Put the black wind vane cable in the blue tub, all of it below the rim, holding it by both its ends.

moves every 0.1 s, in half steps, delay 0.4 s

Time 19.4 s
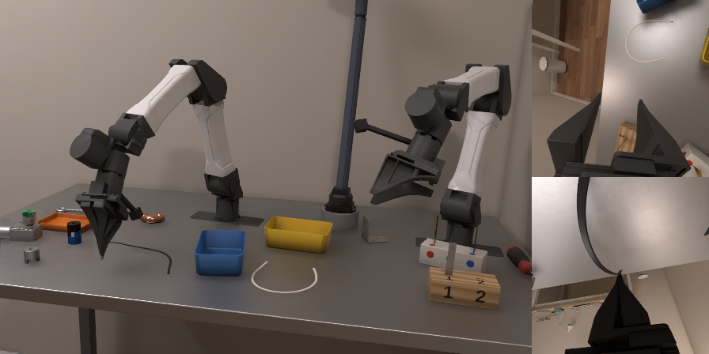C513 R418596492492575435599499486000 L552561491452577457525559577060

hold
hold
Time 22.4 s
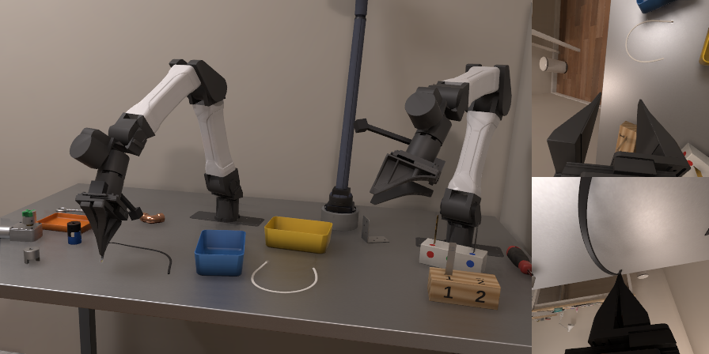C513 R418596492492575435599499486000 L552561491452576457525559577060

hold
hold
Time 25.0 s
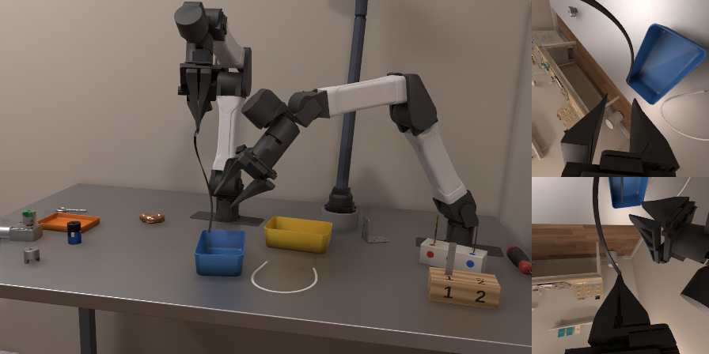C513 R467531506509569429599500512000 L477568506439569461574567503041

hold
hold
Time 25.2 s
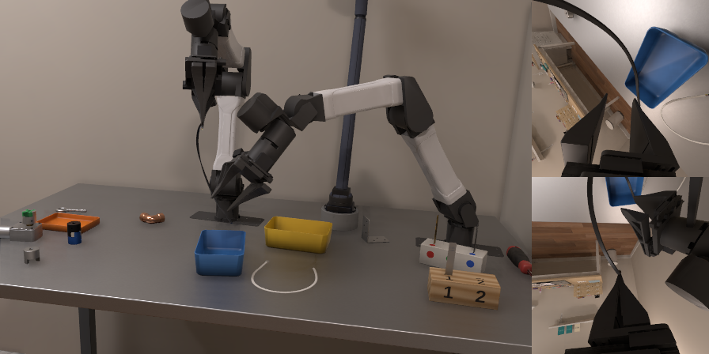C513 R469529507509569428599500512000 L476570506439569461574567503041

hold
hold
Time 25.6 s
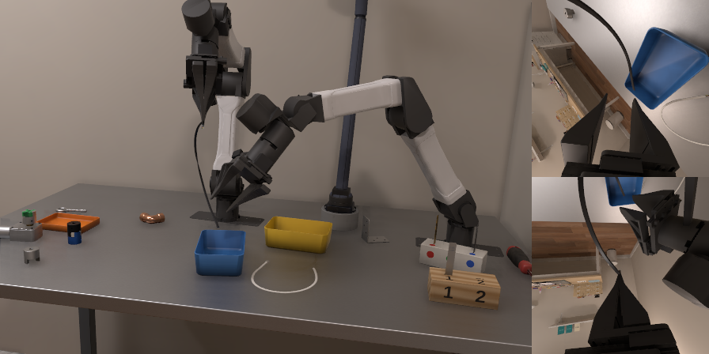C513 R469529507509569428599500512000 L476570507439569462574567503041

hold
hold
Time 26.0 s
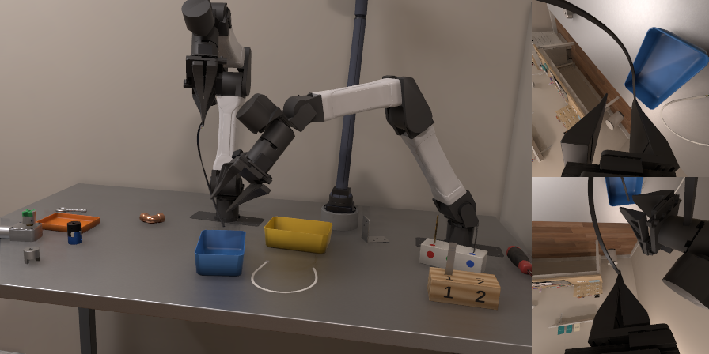C513 R469529507509569428599500512000 L476570507439569462574567503041

hold
hold
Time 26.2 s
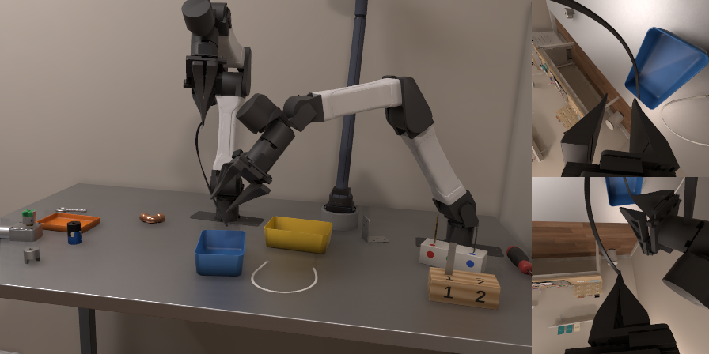C513 R469529507509569428599500512000 L476570507439569462574567503041

hold
hold
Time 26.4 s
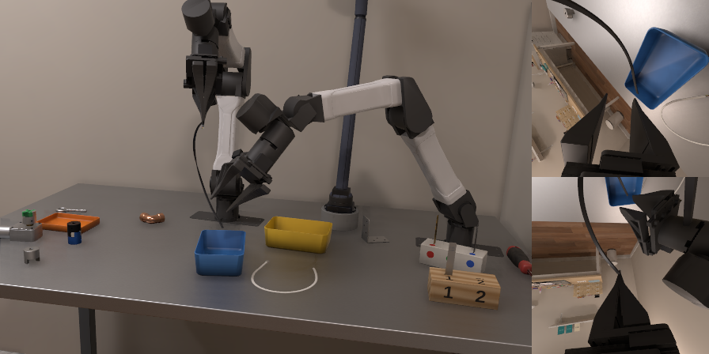C513 R469529507509569428599500512000 L476570507439569462574567503041

hold
hold
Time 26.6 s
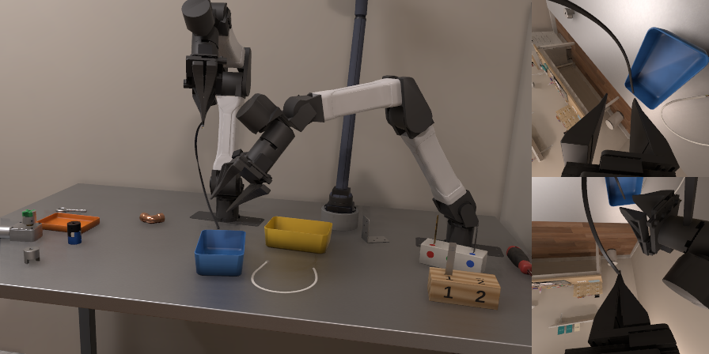C513 R469529507509569428599500512000 L476570507439569462574567503041

hold
hold
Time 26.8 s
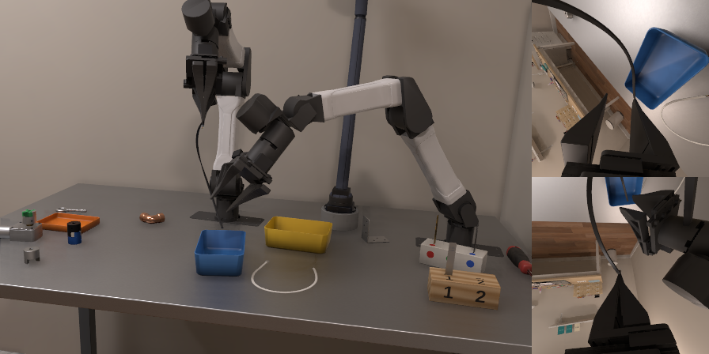C513 R469529507509569428599500512000 L476570507439569462574567503041

hold
hold
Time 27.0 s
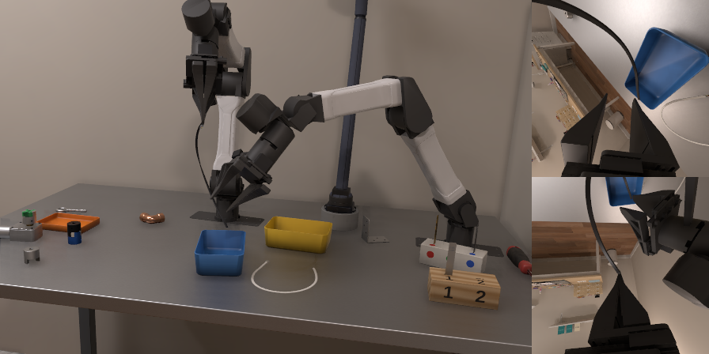C513 R469529507508569428599500512000 L476570507439569462574567503041

hold
hold
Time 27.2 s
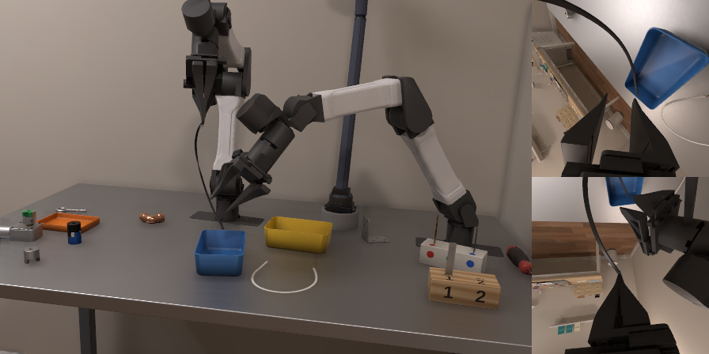C513 R469529507508569428599500512000 L476570507439569462574567503041

hold
hold
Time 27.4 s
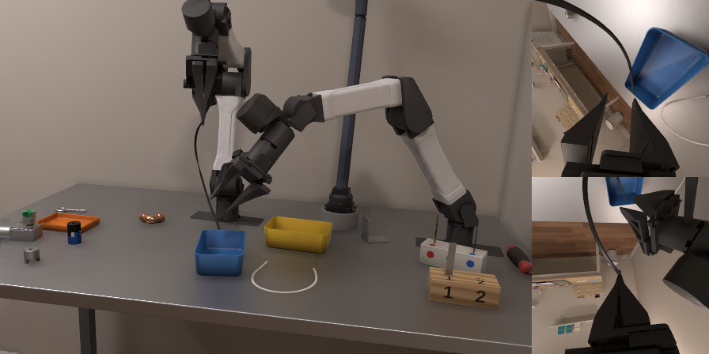C513 R469529507508569428599500512000 L476570507439569462574567503041

hold
hold
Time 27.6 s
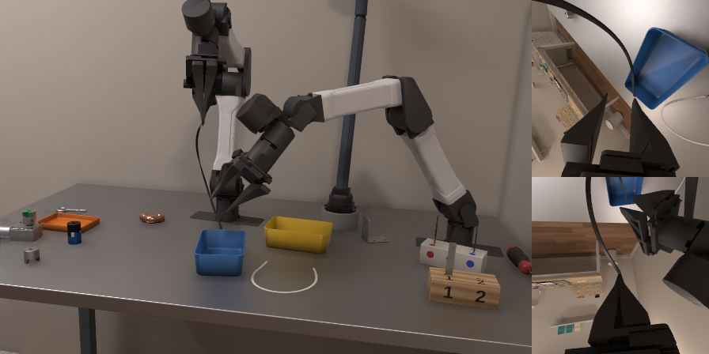C513 R469529507508569428599500512000 L476570507439569462574567503041

hold
hold
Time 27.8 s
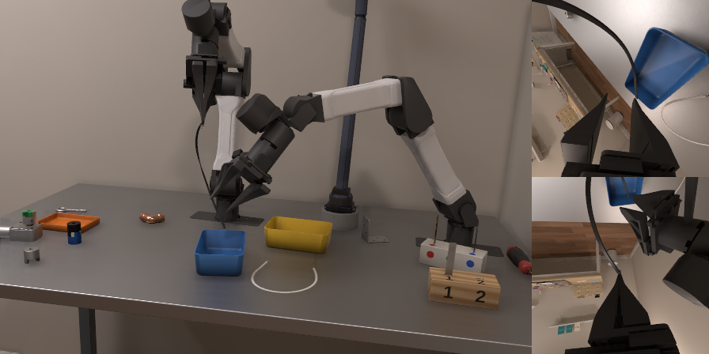C513 R469529507508569428599500512000 L476570507439569462574567503041

hold
hold
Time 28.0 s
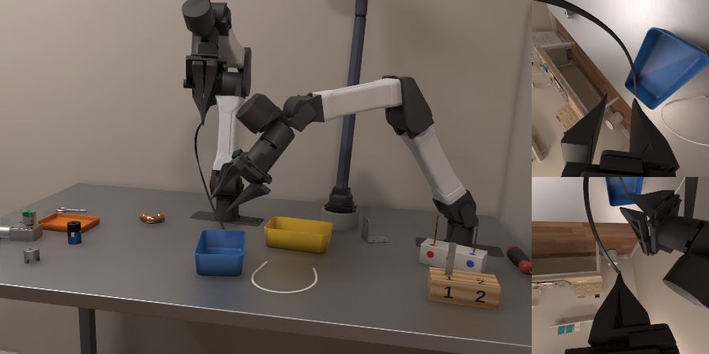C513 R469529507508569428599500512000 L476570507439569462574567503041

hold
hold
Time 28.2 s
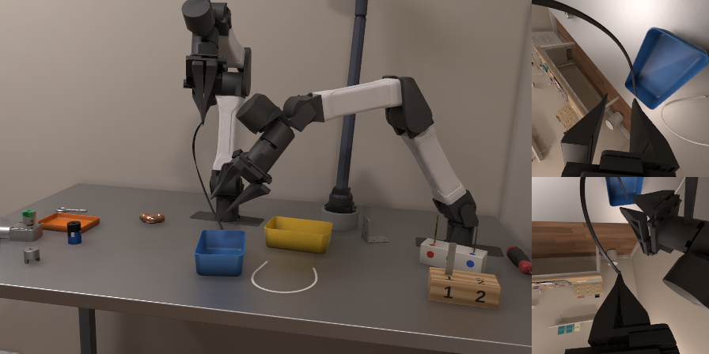C513 R469529507508569428599500512000 L476570507439569462574567503041

hold
hold
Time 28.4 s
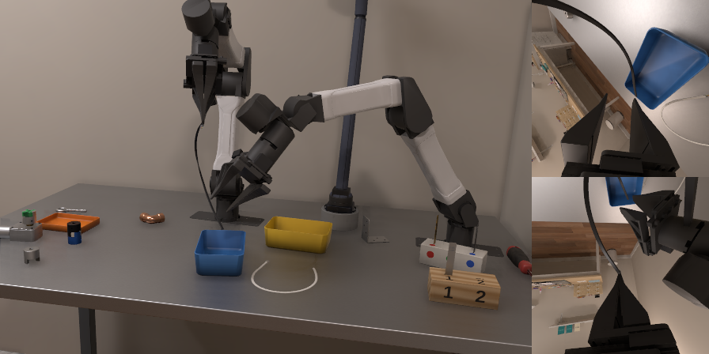C513 R469529507508569428599500512000 L476570507439569462574567503041

hold
hold
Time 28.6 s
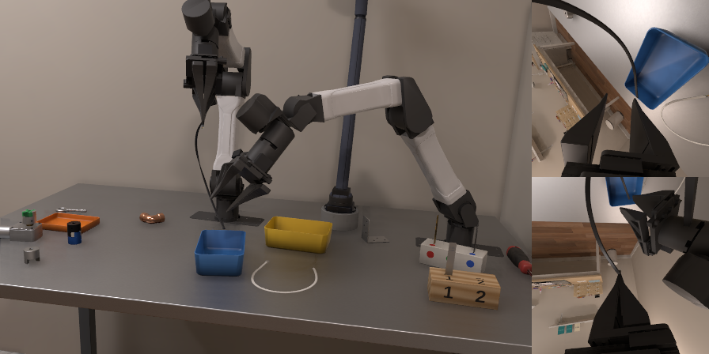C513 R469529507508569428599500512000 L476570507439569462574567503041

hold
hold
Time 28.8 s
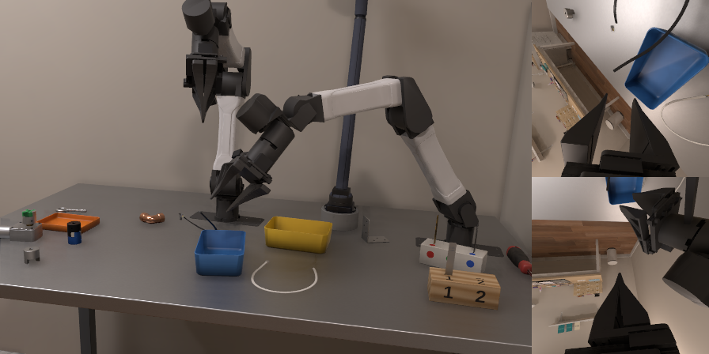C513 R469528507508568427599500512000 L476570507439569462574567503041

L496532498501498502500
L496554498504494502500
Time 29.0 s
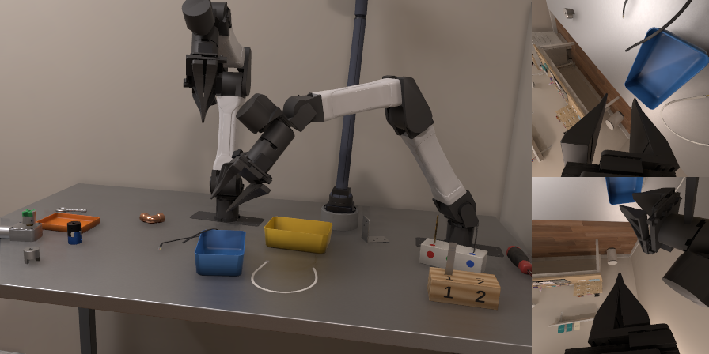C513 R469528507508568427599500512000 L476570507439569462574567503041

L499572498504494502500
L502566499
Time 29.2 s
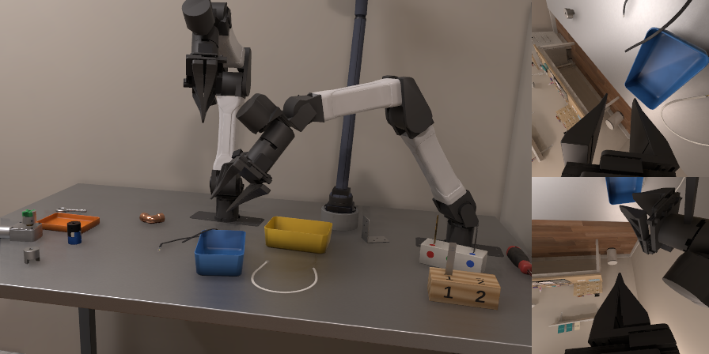C513 R469528507508568427599500512000 L476570507439569462574567503041

L500546500503498500500
hold
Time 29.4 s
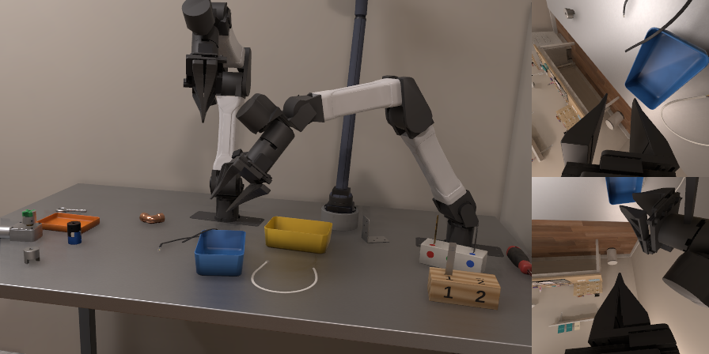C513 R469528507508568427599500512000 L475571506439569461574567503041

hold
L501518502500498497460
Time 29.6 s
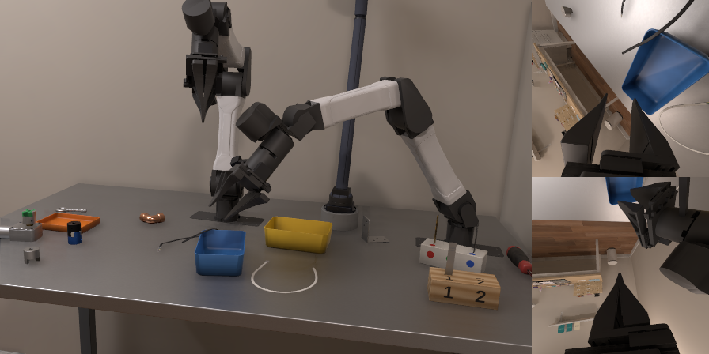C513 R469528507508568427599500512000 L475576506439569461573568505041

hold
hold
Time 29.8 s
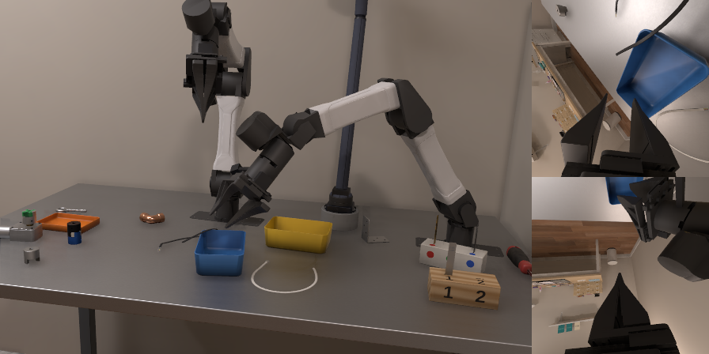C513 R469528507508568427599500512000 L475579506439569461573568506041

hold
hold
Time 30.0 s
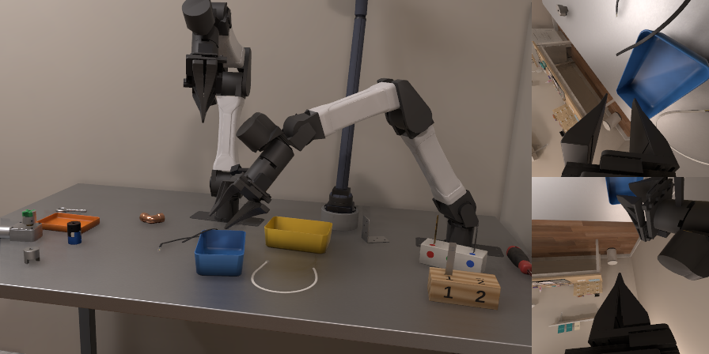C513 R469528507508568427599500512000 L475579506438568461572569506041

hold
R502502503503500500500 L502516499500500497500
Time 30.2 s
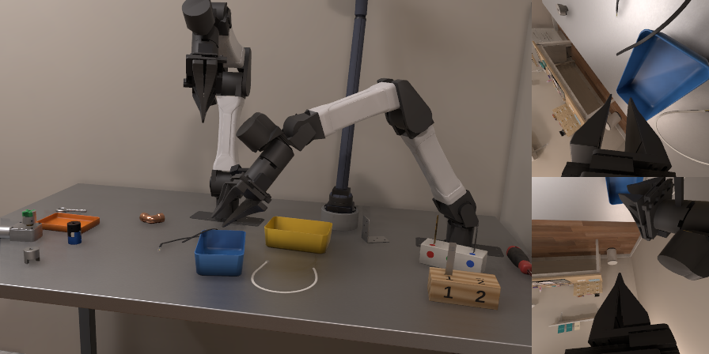C513 R469528507508568427599500512000 L475579506438568461572569506017

R502510503502490503500 L502510499495508494500
R502520503500480507500 L500502503490518490500
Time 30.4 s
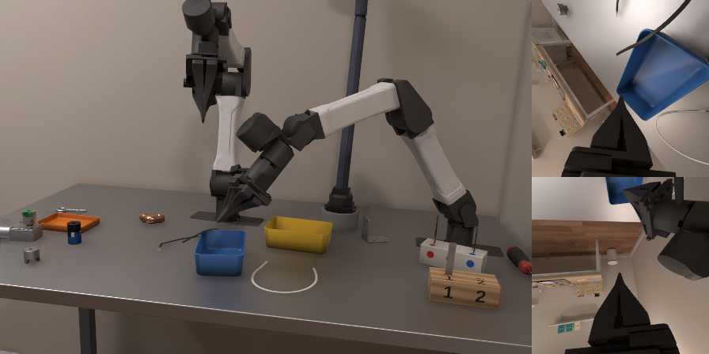C513 R469528507508568427599500512000 L475579506438568461572569506000

R504530502500474507500 L498494501487524489500
R502530503500476507500 L496488501489522491500
R501518502498484504500 L496490498491516494500
hold
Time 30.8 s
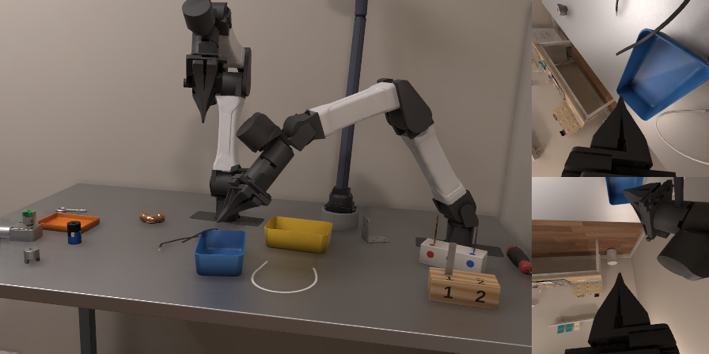C513 R469528507509568428599501513000 L475580506438568461573568505000

hold
hold
